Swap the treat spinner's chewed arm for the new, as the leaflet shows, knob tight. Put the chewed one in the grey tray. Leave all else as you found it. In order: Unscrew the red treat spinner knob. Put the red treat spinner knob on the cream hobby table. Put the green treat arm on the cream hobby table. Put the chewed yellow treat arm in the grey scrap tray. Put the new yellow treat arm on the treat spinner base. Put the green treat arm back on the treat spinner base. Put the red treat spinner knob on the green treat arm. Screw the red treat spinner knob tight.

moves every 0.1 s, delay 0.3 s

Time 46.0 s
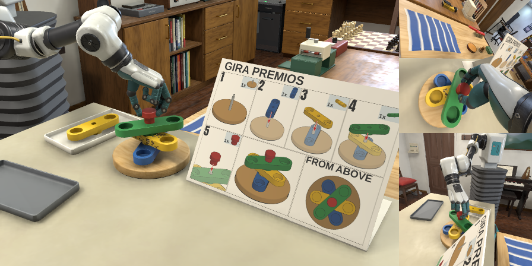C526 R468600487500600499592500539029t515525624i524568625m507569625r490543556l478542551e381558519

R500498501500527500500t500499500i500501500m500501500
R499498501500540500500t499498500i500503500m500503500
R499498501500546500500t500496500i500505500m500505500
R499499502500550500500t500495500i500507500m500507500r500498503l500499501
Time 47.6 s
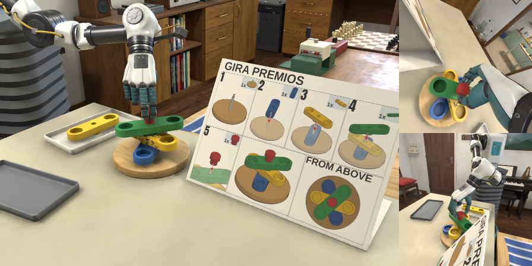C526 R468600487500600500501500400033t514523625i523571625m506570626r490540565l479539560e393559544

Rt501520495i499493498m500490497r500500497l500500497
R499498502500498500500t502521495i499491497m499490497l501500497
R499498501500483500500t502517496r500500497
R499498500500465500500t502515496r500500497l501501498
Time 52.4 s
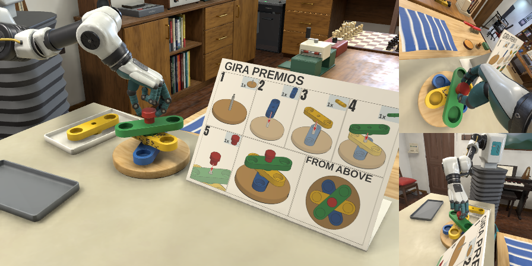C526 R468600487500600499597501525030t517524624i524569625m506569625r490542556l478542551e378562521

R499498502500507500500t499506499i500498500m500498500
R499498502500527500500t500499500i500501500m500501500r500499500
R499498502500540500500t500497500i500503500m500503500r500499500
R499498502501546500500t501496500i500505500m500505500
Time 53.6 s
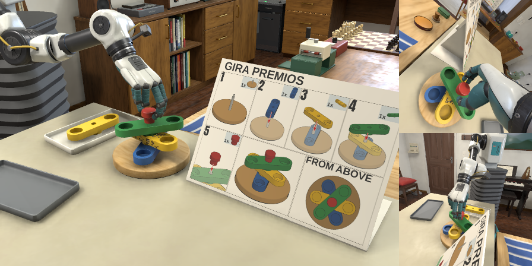C526 R468600487501600501553501415043t515518624i524576625m506576625r490540563l479540557e381570538

R499497501499529501500t500505500i499498500m500498500l500500501
R498498502499513501500i499497500m500497500
Rt501503499i499498499m500497499
Rt501511498i500492499m500493499r500500498l501500498
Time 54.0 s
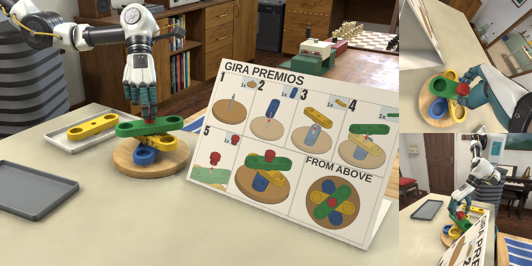C526 R468600487501600500503500400033t515523625i524570626m506571626r490540566l478539560e393560544

Rt501518496i499490498m500490497r500500497
R499497502500500500500t501521495i499489498m499490497l501500497
R499498502500498500500r500500497
R499498501500483500500m500490496r500500497l500500498
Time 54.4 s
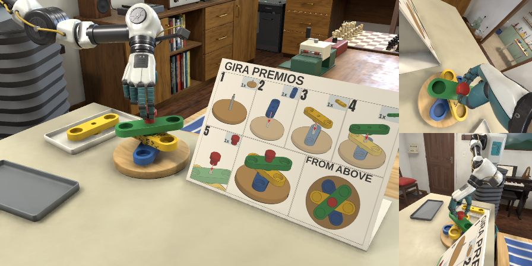C526 R468600487500600500499500400031t515524624i524569625m507570625r491540564l479539558e393559544

R499498501500464500500i499489497l500500498
R499498501500451500500r499500497l500500498
R499498501500444500500
R499498501500443500500m499490497r500501497l500501498
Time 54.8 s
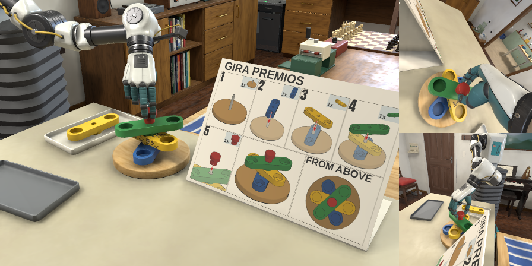C526 R468600487500600500522500402030t515524624i524569625m506569625r491540561l479539555e389565543

R499498501500443500500
R500498501500443500500
R500498501501445499500t502520494r499501499l500501498
R499498501501448499500
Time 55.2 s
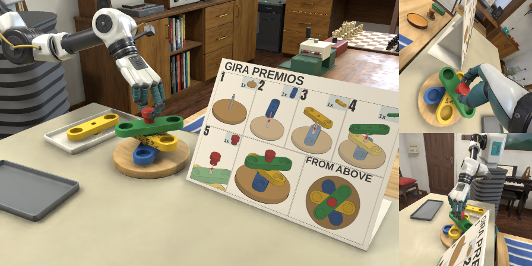C526 R468600487499600499589500455030t515524625i524568625m506569625r490541558l479540553e377571533

R499498501501452500500
R500498501501454500500r500501499
R500498501501462500500
R499498502500476499500
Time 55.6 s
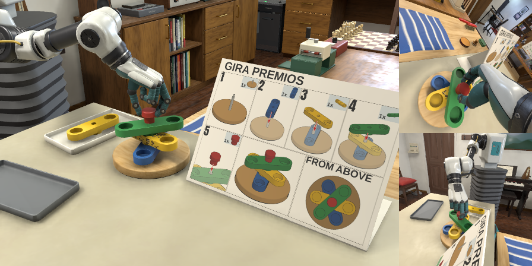C526 R468600487500600499599500517030t516524624i524568625m506569625r490542557l478541551e377564521

R499498502500495500500t499512498i499495499m500496499
R499498502500518500500t500501500i500499500m500499500
R499498502500534500500t500498500i500502500m500502500
R498498502500543500500t500497500i500504500m500504500
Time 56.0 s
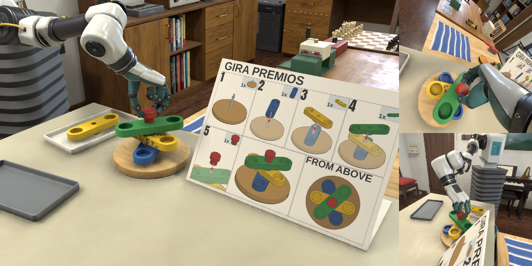C526 R468599487500600500588500547031t516523625i524568625m506568625r490542556l478541551e383554519

R499499501500548500500t500495500i500507500m500507500r500499502l500499501
R499499501500551500500t500496500r500499504l500499503
R500499502500554500500t499498500
R500498502499557500500i499501500r500499506l501499506
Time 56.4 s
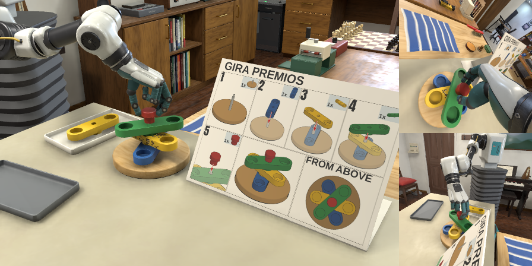C526 R468599487500600500600500497038t516519625i524573625m506573625r490542557l478541551e375567524

R499498501499559500500
R499497501499559500500r500499505l500500503
R499498501499557501500r500500502l500500502
R499498501499554501500t500506500i500495500m501495500r500500502
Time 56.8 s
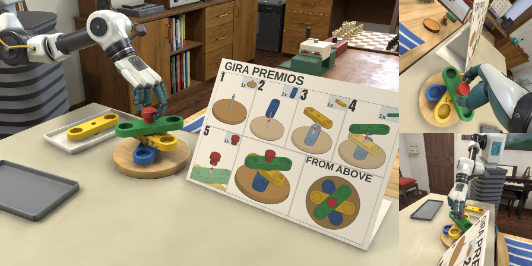C526 R468600487501600501569500428044t515517625i524576625m506576625r490540563l479539557e380571537

R499497501498539501500i500490500m501489500
R499497501498520501500t500506500i500495500m500495500
R498498502499507501500t500505500i500495500
R498498502t501504499i500498500m499496499
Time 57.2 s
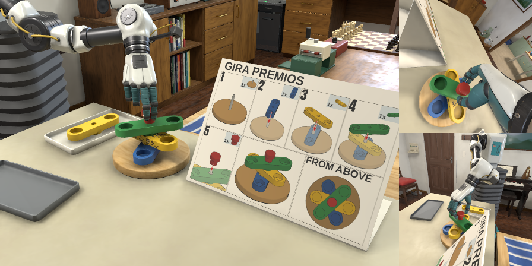C526 R468599487501600500506500400035t515521625i523571625m507571626r490540566l478539559e392561544

Rt501511497i499494498m500492497r500500498l501500499
Rt501518495i499490497m500489496r500500497l501500497
Rt501520495i499489497m500489496r500500497
R499497501500492500500r500500497l501500497
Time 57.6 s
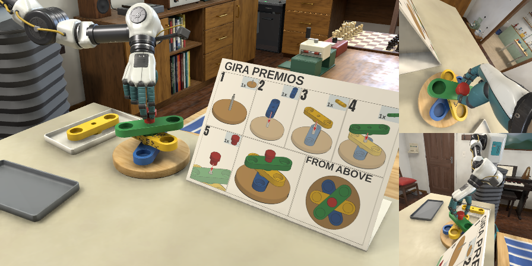C526 R468599487500600499499499400031t515524624i524569626m506570626r490540566l479539559e394559544

R499498501501474500500r500500497
R499498501501457500500r500500497l500500498
R499498501500447500500t502519495r500500497l500500498
R499498501500442500500
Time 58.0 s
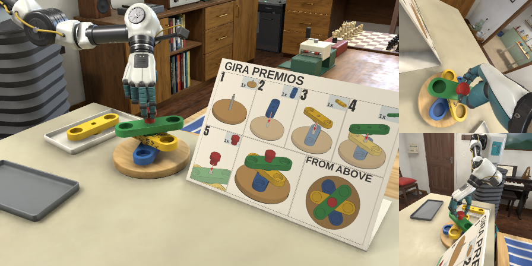C526 R468600487500600500514500401030t515524624i524568625m506569625r490540562l479539555e391563543

R499498501500441499500r500501497l500501498
R499498501500442499500
R499498501500445499500
R499498501501447500500r500501499l500501499
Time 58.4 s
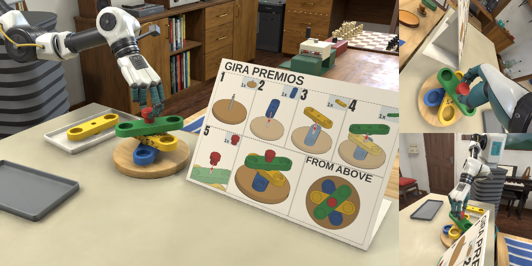C526 R468599487499600500579500439029t516524624i524568625m506569625r490540559l479540553e378571535

R499498501501449500500
R500498501501453500500
R500498501501457500500t500519495r499501499l500501499
R499498502501468499500
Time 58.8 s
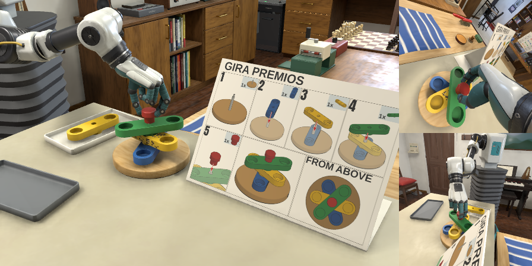C526 R468599487499600499600501509029t516524624i524568625m506569625r490541557l478541552e376565522

R499497502501484499500t499516496i498492498m500493498
R499498501500508500500t500506499i499497500m500497500
R499498501500527500500t500499500i500501500m500501500r501499501l500499501
R499498501500539500500t500497500i500503500m500503500
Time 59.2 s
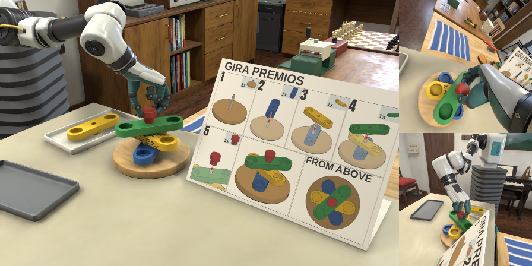C526 R468599487500600500586500551030t516523625i524568625m506568625r490542556l478542551e383554518

R499498501501546500500t501496500i500505500m500505500
R499499502500551500500t500495500i500507500m500506500r500499502l500500501
R499499502500553500500t499497500i500505500r500499506l501497503
R500498502500555500500l501498505
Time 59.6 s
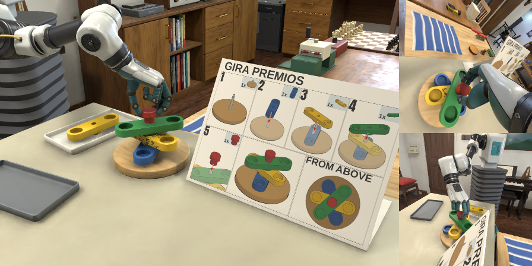C526 R468599487500600500600500506036t516520625i524571625m506572626r491541557l478541552e376566522

R500498501499557500500t499500500l501499503
R500498501499559500500r499500502l500500502
R499498501499558501500r499500502l500500502
R499498501499557501500i499500500r500500502
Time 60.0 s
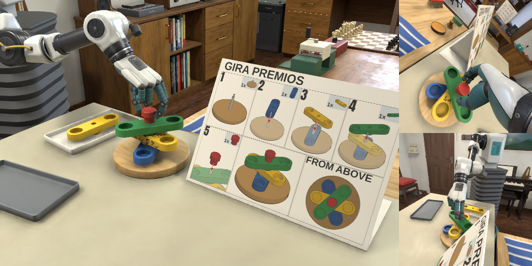C526 R468599487501600501576500435044t515517625i524576625m506576626r491540563l479539556e378571535

R499498502499548501500t500511500i499489500m500489500r500500502l500500503
R499497502499530501500t500506499i499497500m500497499l500500502
R499497501499513501500t500503500i500497500m500497500
R498497501t500504499i500497499m500496499
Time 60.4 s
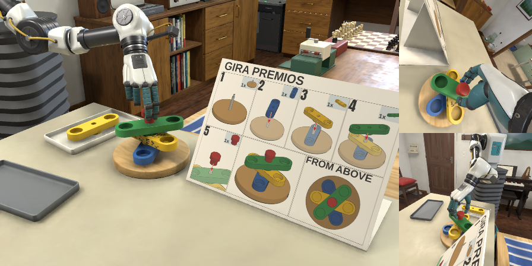C526 R468600487501600501511500401039t515520625i524573626m506574626r490540565l478539558e391562543

R498498501500501500500t501512498i500492499m500492499r500501498l501500498
Rt502519495i499490498m499490497r500500497
Rt502520494i499490497m499490496r500500497l501501497
R499498502500498500500t501521494i499489497m499489496r500500497
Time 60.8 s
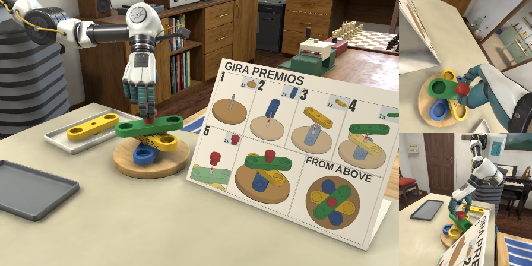C526 R468599487500600500499500400031t515524624i524569625m507570626r490540565l479539558e394559544

R499498501500483500500r500500497l501500498
R499498501500464500500t501520495r500500497l500500498
R498498501500451500500i498490498r500500497l500500498
R499498501500445500500
